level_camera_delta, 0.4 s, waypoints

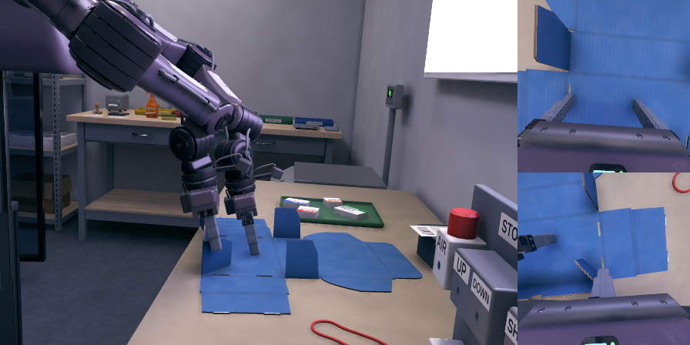R -65 340 954, 25 97 1, 5 0 -100, 0. L 10 391 1135, 26 96 2, 6 0 -100, 109. Base. Camera 408, 1 20 98, 100 -6 0

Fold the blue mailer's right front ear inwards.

R470504543501500500501 L498516502500502501500 B500500500
